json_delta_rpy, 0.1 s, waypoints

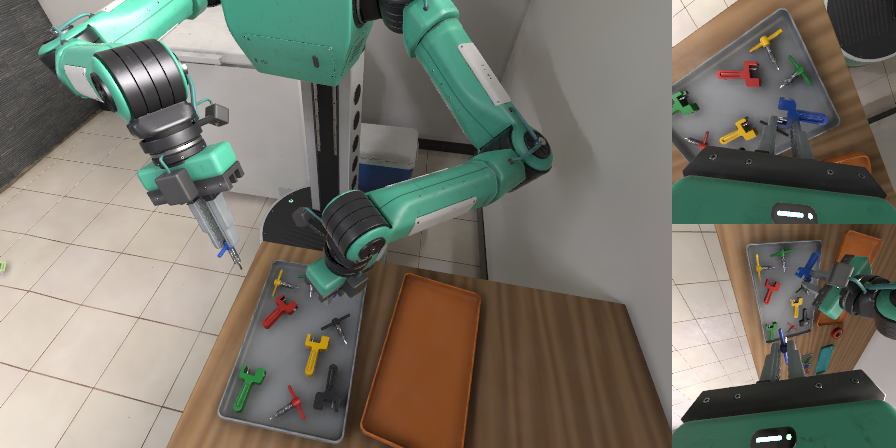R 663 170 1044, 19 36 -91, -30 91 29, 10. L 596 300 862, 0 -18 -98, -88 47 -8, 20. Camera 876 428 1408, -60 -26 -76, -38 93 -1

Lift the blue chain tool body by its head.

{"right": {"position": {"x": -8.2, "y": 5.4, "z": -18.0}, "rotation": {"roll": 0.9, "pitch": 4.9, "yaw": -0.5}, "grip": 0.00}, "left": {"position": {"x": 11.8, "y": -11.1, "z": 13.2}, "rotation": {"roll": -11.0, "pitch": -0.9, "yaw": 5.1}, "grip": 0.00}}
